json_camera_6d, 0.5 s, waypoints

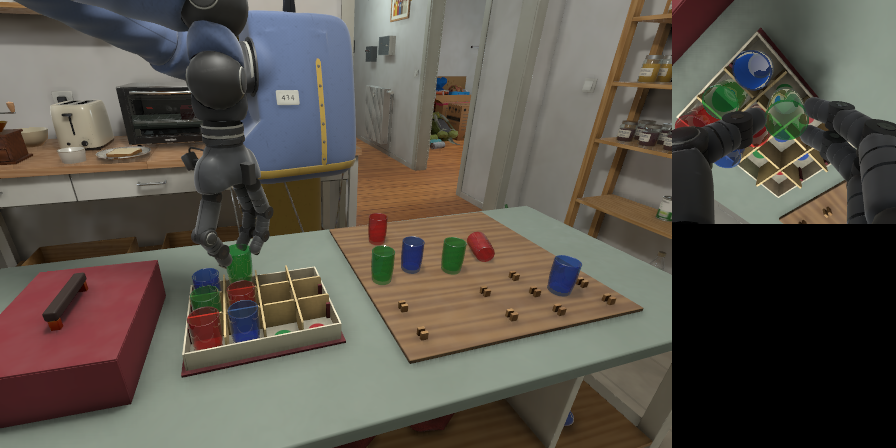R -168 41 597, -2 91 42, 47 -36 80, 34, tips 0 -29 176, 15 28 178, -15 28 178. Base. Camera 404, 1 -91 -42
{"arm": {"position": [-0.168, 0.041, 0.597], "rotation": [-0.881, -0.213, 0.423, 0.474, -0.365, 0.802], "gripper": 0.034, "thumb": [0.000, -0.029, 0.176], "index": [0.015, 0.028, 0.178], "middle": [-0.015, 0.028, 0.178]}, "base": [0.000, 0.000, 0.000]}

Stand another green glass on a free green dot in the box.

{"arm": {"position": [-0.168, 0.078, 0.614], "rotation": [-0.881, -0.209, 0.425, 0.474, -0.364, 0.802], "gripper": 0.020, "thumb": [0.000, -0.019, 0.173], "index": [0.015, 0.021, 0.176], "middle": [-0.015, 0.021, 0.176]}, "base": [0.000, 0.000, 0.000]}
